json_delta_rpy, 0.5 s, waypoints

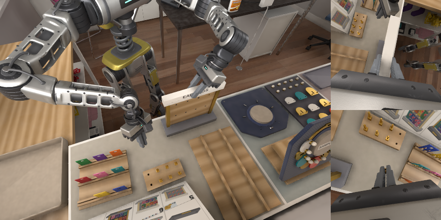R 447 -336 907, 32 -20 -93, 7 -97 23, 5. L 500 -98 1049, -25 -44 -86, -87 49 0, 26. Base. Camera 677 -439 1491, -38 40 -83, 76 65 -3

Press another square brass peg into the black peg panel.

{"right": {"position": {"x": -40.2, "y": 115.4, "z": -8.7}, "rotation": {"roll": -15.4, "pitch": -5.6, "yaw": 23.6}, "grip": 0.00}, "left": {"position": {"x": 0.7, "y": 0.5, "z": -4.0}, "rotation": {"roll": 0.4, "pitch": -0.1, "yaw": 0.1}, "grip": 0.00}}
